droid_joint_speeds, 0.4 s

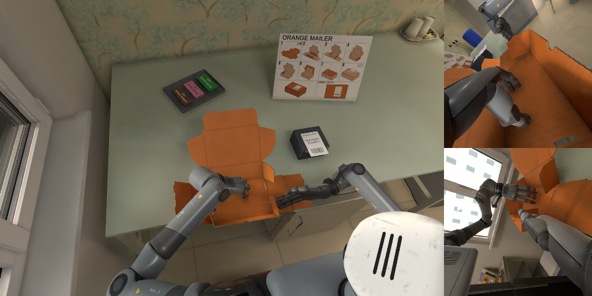R joints -9 42 -7 118 123 -88 33, 300 -112 1102, -77 62 15, 53 75 -40, 27, tips 58 103 74, 33 140 100, 6 153 101, -22 144 97. L joints 19 55 -36 127 75 -65 -36, 436 100 1019, 7 -1 -100, -4 100 -1, 68, tips 17 -4 123, 27 -88 125, 6 -89 125, -16 -89 121. Torso joints 810. Base. Camera 78 243 1938, 53 -14 -84, -23 -97 2

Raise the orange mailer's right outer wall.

[-0.05, 0.06, 0.12, -0.05, 0.10, -0.10, -0.05, 0.72, 0.000, 0.000, 0.000, 0.000, 0.000, 0.000, 0.000, 0.000, 0.000, 0.000, 0.000, 0.000, 0.00, 0.00, 0.00, 0.00, 0.00, 0.00, 0.00, 0.31, 0.000, 0.000, 0.000, 0.000, 0.000, 0.000, 0.000, 0.000, 0.000, 0.000, 0.000, 0.000, 0.000, 0.000, 0.000, 0.000]
